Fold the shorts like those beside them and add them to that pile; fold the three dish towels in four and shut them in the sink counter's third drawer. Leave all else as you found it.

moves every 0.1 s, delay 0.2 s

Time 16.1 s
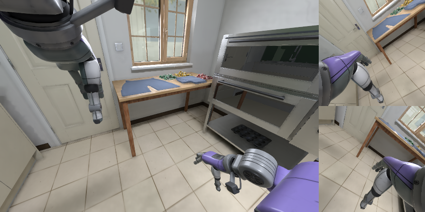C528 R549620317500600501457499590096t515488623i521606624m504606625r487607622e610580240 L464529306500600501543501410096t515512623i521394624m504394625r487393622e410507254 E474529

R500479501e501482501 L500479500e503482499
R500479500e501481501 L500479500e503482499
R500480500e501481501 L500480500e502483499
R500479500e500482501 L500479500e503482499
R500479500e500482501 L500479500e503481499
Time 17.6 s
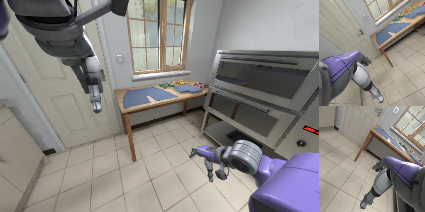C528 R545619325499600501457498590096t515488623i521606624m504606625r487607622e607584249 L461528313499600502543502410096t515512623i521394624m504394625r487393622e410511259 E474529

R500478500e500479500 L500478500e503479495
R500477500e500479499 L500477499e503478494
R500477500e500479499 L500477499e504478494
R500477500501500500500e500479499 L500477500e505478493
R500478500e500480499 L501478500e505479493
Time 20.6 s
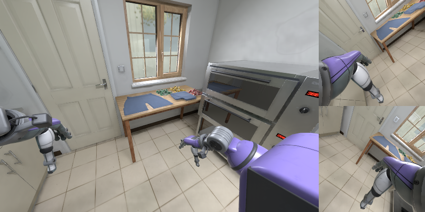C528 R537621341500600500449500586096t515488623i521606624m504606625r487607622e600588268 L423571302500600500537500407096t515512623i521394624m504394625r487393622e379540224 E474529

R500495499500498500500 L473534472500502500500
R500496499500497500500 L473534472500502500500
R500495499 L473533472500502500500
R500495499500498500500 L473534472
R500495499500498500500 L474533473500502500500
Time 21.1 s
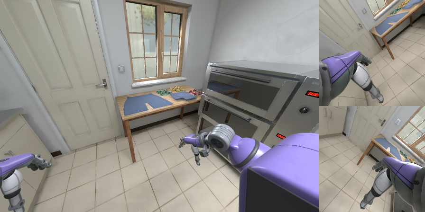C528 R536619341500600500446500584096t515488623i521606624m504606625r487607622e601587269 L409589288500600500533500406096t515512623i521394624m504394625r487393622e378544196 E474529

R500496499500497500500 L473534472
R500496499 L473534472500502500500
R500495499500498500500 L473533472500502500500
R500495499500498500500 L474533473500502500500
R500497500500498500500 L482522481
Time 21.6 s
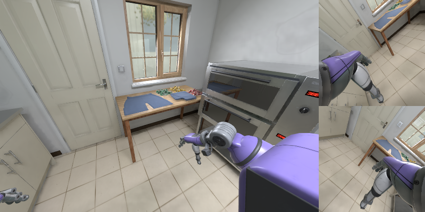C528 R536616340500600500442500582096t515488623i521606624m504606625r487607622e602585270 L393609272500600500529500404096t515512623i521394624m504394625r487393622e383540177 E474529

R500499500 L492509492
L499501499
hold
hold
B501499500
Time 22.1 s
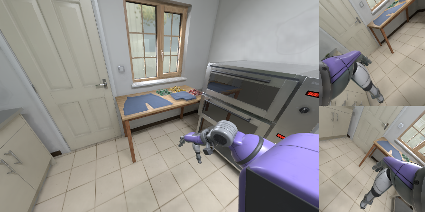C528 R536615340500600500441500580096t515488623i521606624m504606625r487607622e603585270 L388615267500600500528500404096t515512623i521394624m504394625r487393622e385538174 E474529

B504497500
B509494500
L500500502 B513491500
B516488500
B520485500
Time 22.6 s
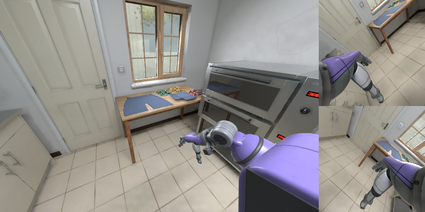C528 R536615340500600500441500580096t515488623i521606624m504606625r487607622e603585270 L389615267500600500528500404096t515512623i521394624m504394625r487393622e385539174 E474529

B523483500
B526481500
B530478500
B533476500
B536473500
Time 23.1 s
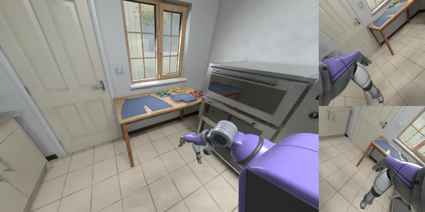C528 R536615340500600500441500580096t515488623i521606624m504606625r487607622e603585270 L389615267500600500528500404096t515512623i521394624m504394625r487393622e385539174 E474529

B539471499
B541469499
B544468500
B546466500
B549464500
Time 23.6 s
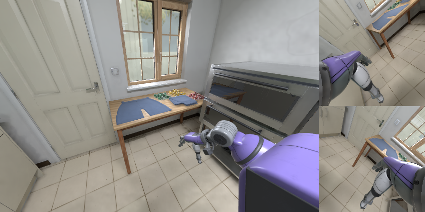C528 R536615340500600500441500580096t515488623i521606624m504606625r487607622e603585270 L388615267500600500528500404096t515512623i521394624m504394625r487393622e385539174 E474529

B550463500
B552462500
B552461499
B554460499
B555459500
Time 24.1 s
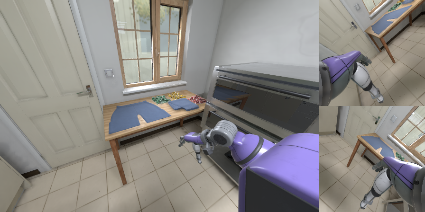C528 R536615340500600500441500580096t515488623i521606624m504606625r487607622e602585267 L389615267500600500528500404096t515512623i521394624m504394625r487393622e384539171 E474529

B556459500
B556459500
B555460499
B554460500
B553460500
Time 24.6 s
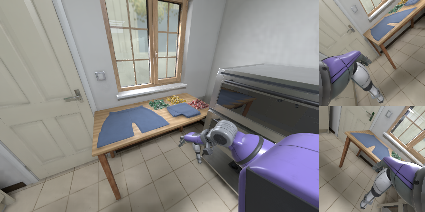C528 R536615340500600500441500580096t515488623i521606624m504606625r487607622e603585270 L388615267500600500528500404096t515512623i521394624m504394625r487393622e385539174 E474529

B554460500
B553461499
B553461499
B550463500
B548465500
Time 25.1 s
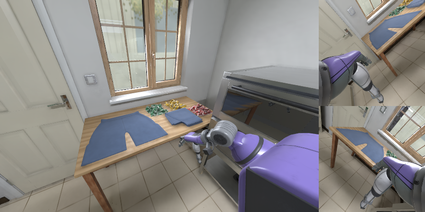C528 R536615340500600500441500580096t515488623i521606624m504606625r487607622e603585270 L388615267500600500528500404096t515512623i521394624m504394625r487393622e385539174 E474529

B545467500
B542469500
B540470500
B539471499
B536473499
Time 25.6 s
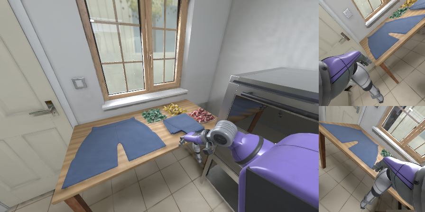C528 R536615340500600500441500580096t515488623i521606624m504606625r487607622e603585270 L389615267500600500528500404096t515512623i521394624m504394625r487393622e385539174 E474529

B532476500
B529479500
B526481500
B523483500
B519486500
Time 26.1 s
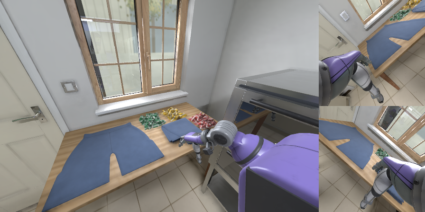C528 R536615340500600500441500580096t515488623i521606624m504606625r487607622e603585270 L388615267500600500528500404096t515512623i521394624m504394625r487393622e385539174 E474529

B515489500
B511492500
B508494500
hold
hold
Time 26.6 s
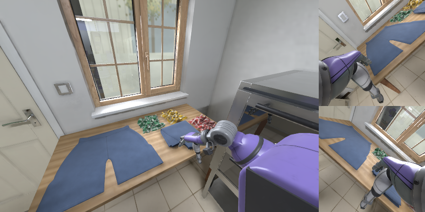C528 R536615340500600500441500580096t515488623i521606624m504606625r487607622e603585270 L388615267500600500528500404096t515512623i521394624m504394625r487393622e385539174 E474529

hold
hold
hold
hold
hold
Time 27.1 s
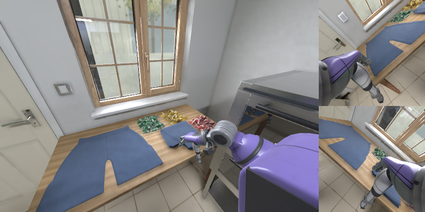C528 R536615340500600500441500580096t515488623i521606624m504606625r487607622e603585270 L388615267500600500528500404096t515512623i521394624m504394625r487393622e385539174 E474529

hold
E503504
E517524
E536553
E554581
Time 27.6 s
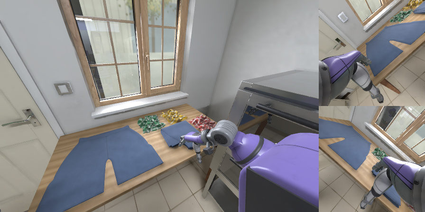C530 R538615339500600500442500581096t515488623i521606624m504606625r487607622e603584268 L389615268500600500527500404096t515512623i521394624m504394625r487393622e384538176 E475530

E561592
E553579
E534550
hold
hold
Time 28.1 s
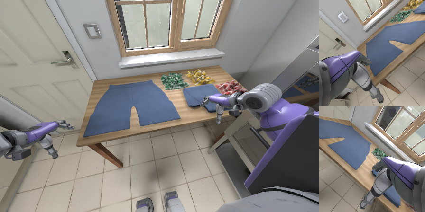C553 R566607328500600500466500594096t515488623i521606624m504606625r487607622e610576242 L404606300500600500500500400096t515512623i521394624m504394625r487393622e374530212 E491553

hold
hold
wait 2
B502500498
B509501490
B523502476
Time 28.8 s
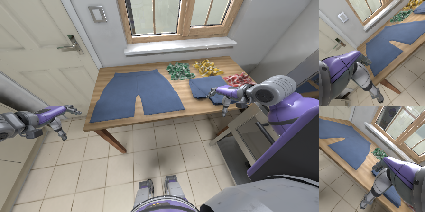C554 R567606327500600500467500594096t515488623i521606624m504606625r487607622e610576241 L405606301500600500499500400096t515512623i521394624m504394625r487393622e374530214 E491554

B538502460
B549502448
B557503440
B562503434
B562502434
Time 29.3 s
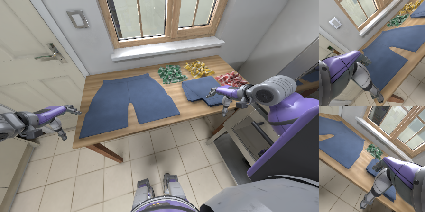C554 R567606327500600500467500594096t515488623i521606624m504606625r487607622e610576241 L405606301500600500499500400096t515512623i521394624m504394625r487393622e374530214 E492554

B557502439
B550502447
B539502458
B526501472
B512500487
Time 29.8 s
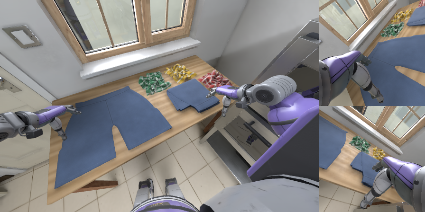C554 R567607327500600500467500594096t515488623i521606624m504606625r487607622e610576240 L405606301500600500499500400096t515512623i521394624m504394625r487393622e374530213 E491554

hold
hold
hold
hold
hold
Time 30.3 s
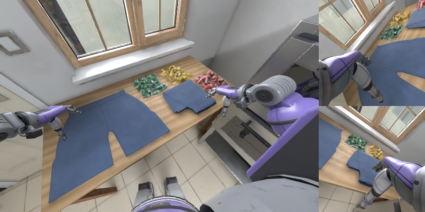C554 R567606327500600500467500594096t515488623i521606624m504606625r487607622e610576241 L405606301500600500499500400096t515512623i521394624m504394625r487393622e374530214 E491554

hold
hold
hold
hold
R492497500500494500500t500502501i500498501m500498500r500498500 L503497510500503500500t500498501i500502501m500502500r500502500
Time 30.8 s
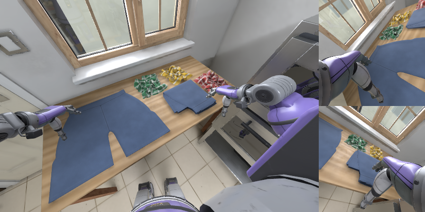C554 R567606327500600500467500594096t515488623i521606624m504606625r487607622e610576241 L405606301500600500499500400096t515512623i521394624m504394625r487393622e374530214 E491554

R483494500500487500500t500505501i500497501r500495500 L506494519500505500500t500495501i500503501r500505500
R479493500500484500500t500501501i500498501m500498500r500498500 L508493524500507500500t500499500i500502500m500502500r500502500
R479494500500484500500t500506501i500497501r500496500 L507493524500507500500t500496501i500505501m500505500r500505500
R480494500500485500500t500514503i500492502m500496501r500497500 L507493522500506500500m500505500
R479493500500484501500t500506501i500497500m500495500r500495500 L507493522500506500500t500491502i500504501m500501500r500505500
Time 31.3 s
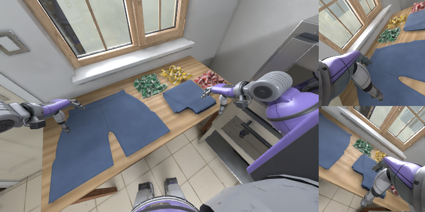C554 R560604327501600500449500586096t515491624i521602625m504604625r488603622e612573246 L407604310500600500490500401096t515509624i521398625m504397625r488397622e373533221 E491554

R479493500500484501500i500498500 L507493523501507500500t500498500i500502500m500502500r500502500
R480493500500485501500i500499499m500496500r500495500 L507493523501507500500t500498500i500501500r500504500
R480493500500485500500i500497499m500495500 L507493523500506500500t500490501i500506501m500505500
R479493499500485500500t500502499r500495500 L508493523500506500500t500497500i500503500m500504500r500504500
R480493500500485500500t500500499i500496500m500496500r500497500 L508494523500506500500t500498499i500503499m500505500r500503500
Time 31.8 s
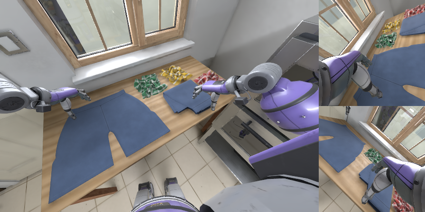C554 R549600327501600500426500568084t515498626i521596626m504597626r488596622e612570256 L411600322500600500478500402084t515501625i521403626m504402625r488404622e373538232 E491554

R480494500500484501500t500502499i500495500m500495500r500496500 L507494523500506500500t500501499m500505500r500505500
R479493500500484501500t500503500m500495500 L507493523500507500500t500498499i500503499m500505500
R480493500500485500500t500504500i500495500m500495500r500496500 L507493522500507500500t500497500i500502500m500501500r500505500
R480493500500485500500t500505500m500496500r500497500 L507493522501506500500t500487500i500508501m500504500
R479494500499485501500i500495500m500495500r500495500 L507493523501506500500t500496500i500506500m500505500r500504500
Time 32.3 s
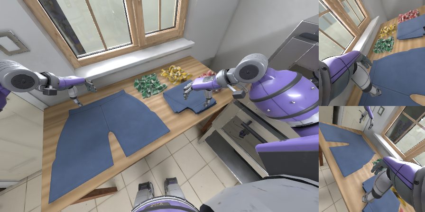C554 R537596327501600500409501542072t515502625i521589625m504589625r488589622e607572267 L416596335500600500465500406073t515496624i521409625m504408625r488411622e376541244 E491554

R479493500499485501500t500504500i500497500 L507494522500506500500t500497500i500505500r500503500e507500523
R480493500500485500500t500504500i500496500m500495500r500495500 L507493523500506500500t500499500i500504500m500505500r500505500
R480493500500485500500t500504500m500497500r500497500 L507493523501506500500i500502500m500501500
R479493499500484500500t500504500i500495500m500496500r500496500 L508493523501507500500t500490500i500506500m500502500r500505500
R480494499500485500500t500504500m500497500 L507494522500507500500t500499500i500502500m500502500r500502500
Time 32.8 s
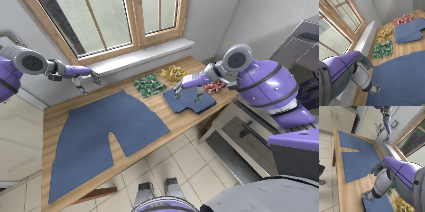C554 R527593327500600500402500517061t515508625i521583625m504583626r488584622e599574278 L419593346500600500456500410059t515490625i521416625m504415625r488416622e380542256 E491554

R480494500500485500500t500504500i500495500m500495500r500495500 L507493522500506500500t500497500i500505500m500505500r500504500
R480493500500485501500t500504500i500497500 L507493522500506500500t499499500m500505500
R479493500500485501500t500504500i500496500m500495500r500495500 L507493523500506500500t500496500i500505500m500505500r500505500
R479493500500485500500t500504500m500497500r500497500 L507494523500506500500t500496500m500505500
R479493500500484500500t500504500i500496500m500496500r500496500 L508493523501507501500m500501500r500505500
